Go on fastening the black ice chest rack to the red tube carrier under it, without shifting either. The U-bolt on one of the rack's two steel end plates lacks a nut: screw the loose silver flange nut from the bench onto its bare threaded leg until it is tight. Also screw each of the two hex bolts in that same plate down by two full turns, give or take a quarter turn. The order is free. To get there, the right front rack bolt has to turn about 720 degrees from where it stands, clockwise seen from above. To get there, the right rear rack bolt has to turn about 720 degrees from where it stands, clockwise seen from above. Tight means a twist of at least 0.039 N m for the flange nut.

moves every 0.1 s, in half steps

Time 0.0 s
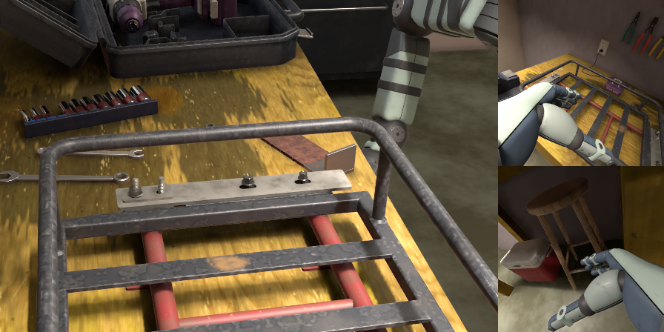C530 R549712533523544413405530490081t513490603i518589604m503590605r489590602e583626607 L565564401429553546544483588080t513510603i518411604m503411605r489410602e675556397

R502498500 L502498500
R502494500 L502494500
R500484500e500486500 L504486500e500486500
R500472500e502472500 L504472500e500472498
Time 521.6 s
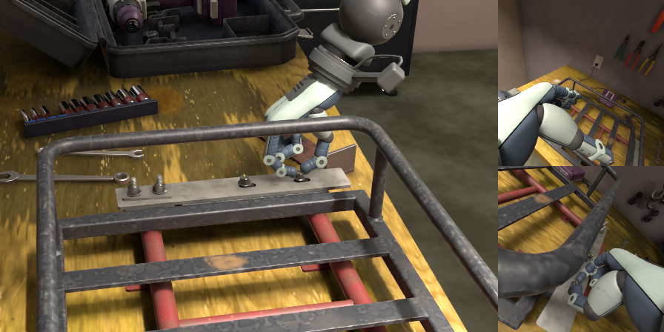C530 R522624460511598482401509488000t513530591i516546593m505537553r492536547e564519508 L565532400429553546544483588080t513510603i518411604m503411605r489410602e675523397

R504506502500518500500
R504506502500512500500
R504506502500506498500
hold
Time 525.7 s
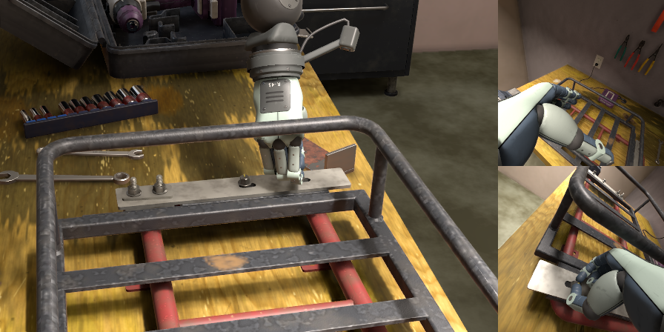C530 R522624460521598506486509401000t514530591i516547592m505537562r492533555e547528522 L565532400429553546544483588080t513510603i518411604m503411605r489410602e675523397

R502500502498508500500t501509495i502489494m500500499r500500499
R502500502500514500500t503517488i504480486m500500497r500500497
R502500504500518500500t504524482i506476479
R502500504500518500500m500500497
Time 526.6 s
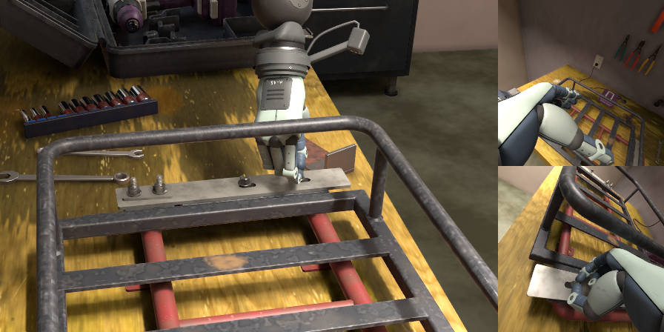C530 R522624460522598503473509404000t514531591i516546593m506537555r492533550e548527523 L565532400429553546544483588080t513510603i518411604m503411605r489410602e675523397

Rm500500498r500500498
hold
hold
Rm500501499r500501499
hold
hold
hold
Rr500501499
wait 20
R502502504500502500500
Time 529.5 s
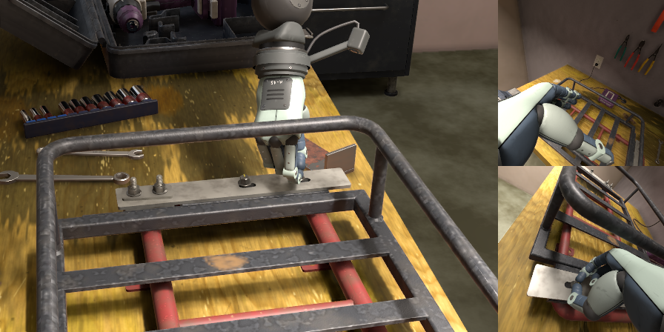C530 R522624460522598503473509404000t514531591i516546593m506538553r492535547e548527523 L565532400429553546544483588080t513510603i518411604m503411605r489410602e675523397

R502504504500504500500
R500504504500506500500
R500506504500508500500
R500506504500512500500
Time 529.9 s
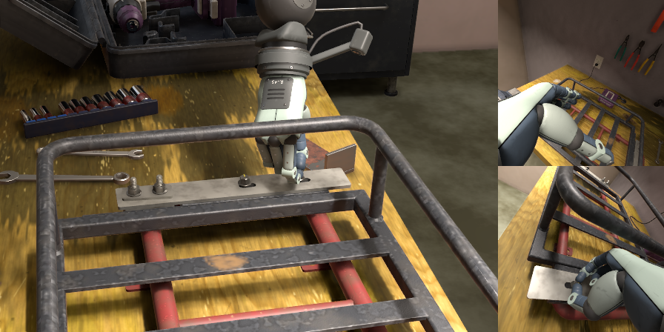C530 R522624460522598502468509406000t513531591i516546593m506538553r492535547e548526523 L565531400429553546544483588080t513510603i518411604m503411605r489410602e675523397

R500506504500516500500
R500506504502516500500
R502506504502516500500
R502506504500516500500
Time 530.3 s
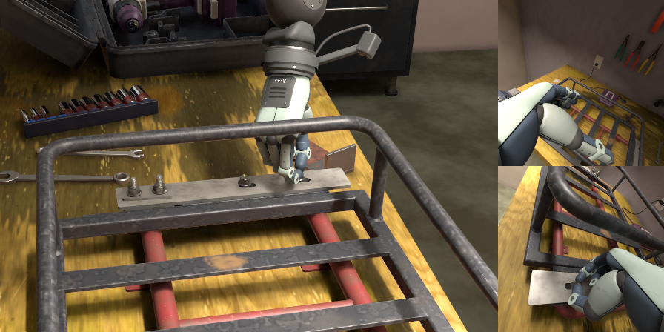C530 R522624460521598499457509410000t513531591i516546593m506538553r492535547e550525523 L565532400429553546544483588080t513510603i518411604m503411605r489410602e675523397

R502506506500516500500
R502506506502518500500
R500506506502520500500
R500506506500520500500
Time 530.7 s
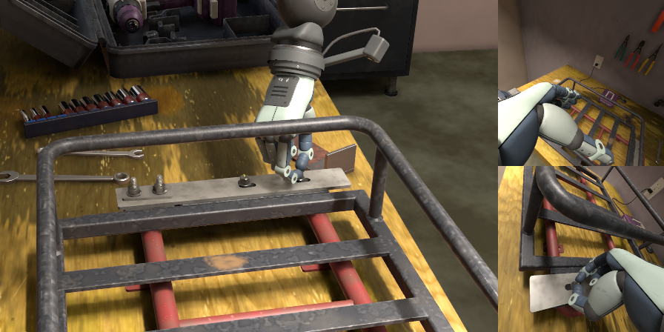C530 R522624460521598496445509417000t512531591i516546593m506538553r492535547e551524523 L565532400429553546544483588080t513510603i518411604m503411605r489410602e675523397

R502506506500520500500
hold
hold
R500506504502502498500
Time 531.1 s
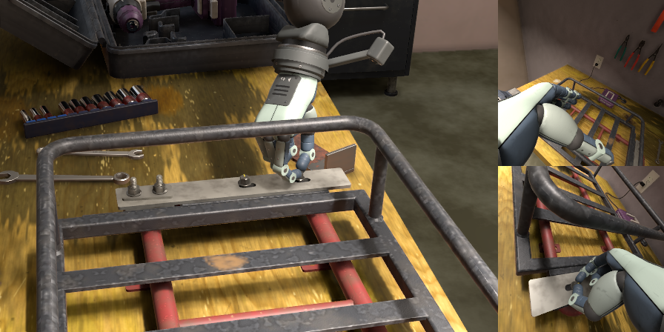C530 R522624460520598495440508421000t512531591i516546593m506538553r492535547e552523522 L565532400429553546544483588080t513510603i518411604m503411605r489410602e675523397

Rt508524480i506476478r499501500
hold
hold
hold
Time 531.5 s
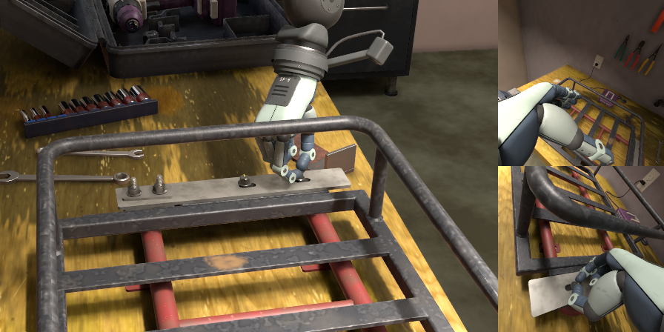C530 R522624460521598495440509421000t512531591i516546593m506538553r491536547e552523522 L565532400429553546544483588080t513510603i518411604m503411605r489410602e675523397

R502506504500506500500
R502506506500514500500
R502506506502518500500e498500496
R502506504502520500500
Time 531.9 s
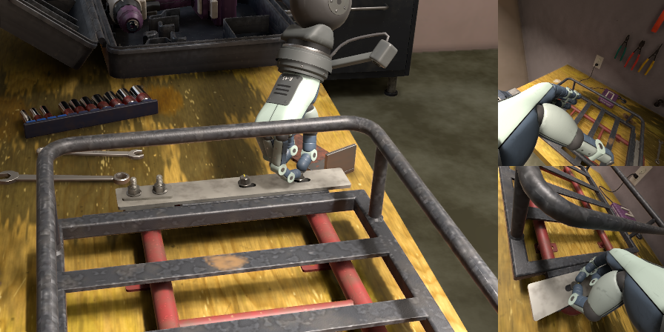C530 R522624460520598493432509427000t512531591i516546593m506538553r491536547e552522522 L565531400429553546544483588080t513510603i518411604m503411605r489410602e675523397

R502506504500522498500
R502506504500524498500
R502506504502524500500
R502506504502524500500
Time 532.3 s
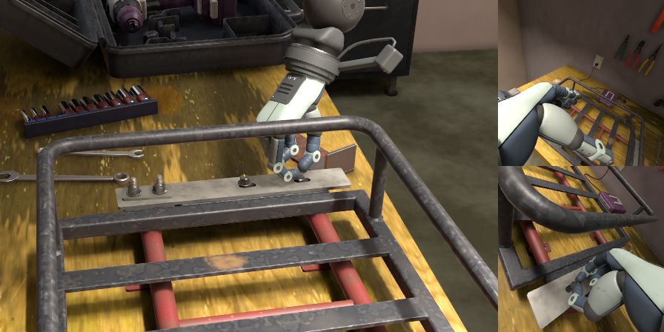C530 R522624460518598490421508440000t512531591i516546593m506538553r491536547e554521520 L565532400429553546544483588080t513510603i518411604m503411605r489410602e675523397

R502506504502524498500
R504506504500524498500
R504506504500520500500
R504506504502514500500
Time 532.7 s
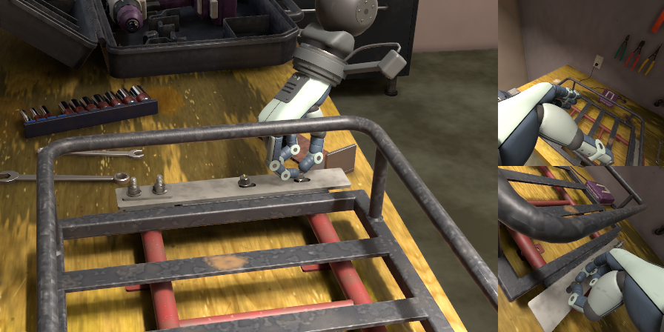C530 R522624460516598487412508452000t512531591i516546593m506538553r491536547e556520517 L565532400429553546544483588080t513510603i518411604m503411605r489410602e675523397

R502506504502508498500
R502506504500504498500
hold
hold
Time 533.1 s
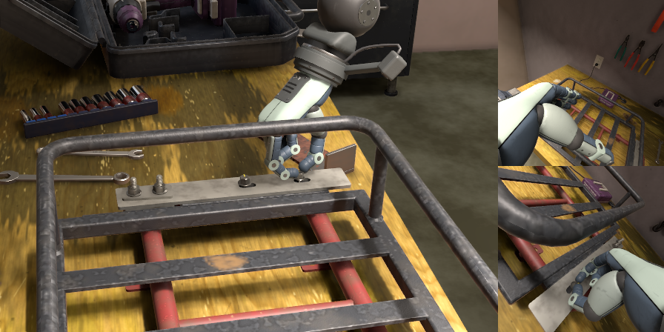C530 R522624460516598486411509455000t512531591i516546593m506538553r491536547e557520516 L565532400429553546544483588080t513510603i518411604m503411605r489410602e675523397

R504506504502506500500
R504506504502514500500
R504506504500518498500
R504506504500520498500
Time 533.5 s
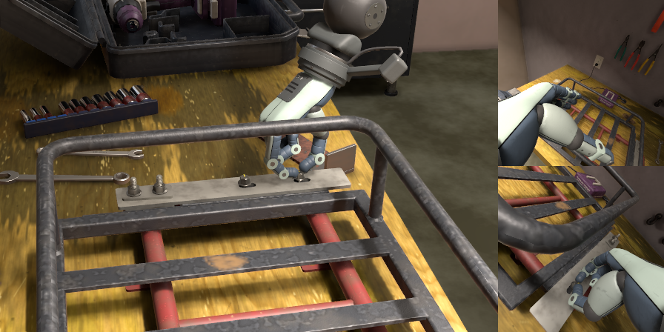C530 R522624460515598485407509464000t512531591i516546593m506538553r491536547e558519515 L565532400429553546544483588080t513510603i518411604m503411605r489410602e675523397

R504506504500522498500
R504506504502524498500t509525479i506476479
R504506504502524498500
R504506502500524500500
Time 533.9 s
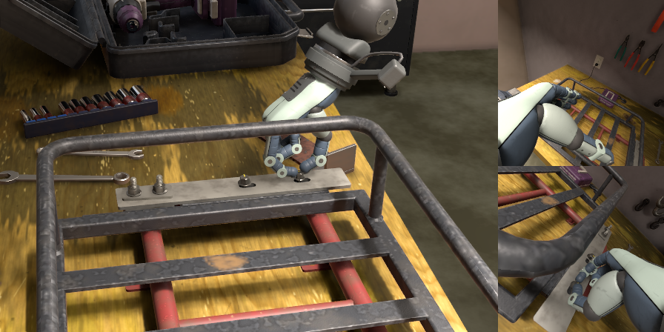C530 R522624460512598483402509480000t514531591i516546593m506538553r491536547e561519511 L565532400429553546544483588080t513510603i518411604m503411605r489410602e675523397

R504506502500524500500
R504506500500522498500
R504506500500520498500
R504506500500516498500
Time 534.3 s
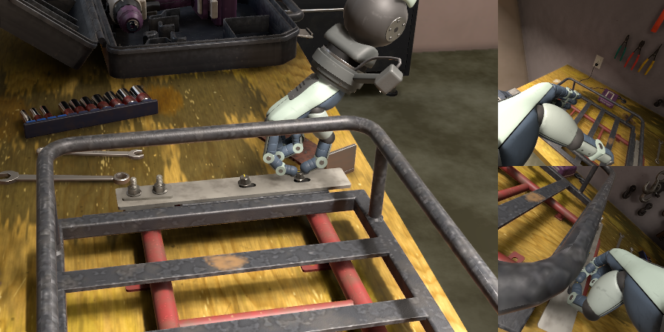C530 R522624461509598481400508495000t514531591i516546593m506538553r491536547e563519507 L565531400429553546544483588080t513510603i518411604m503411605r489410602e675523397

hold
hold
hold
R502504500t504514491i503486491
R502502502t500501500i500499500
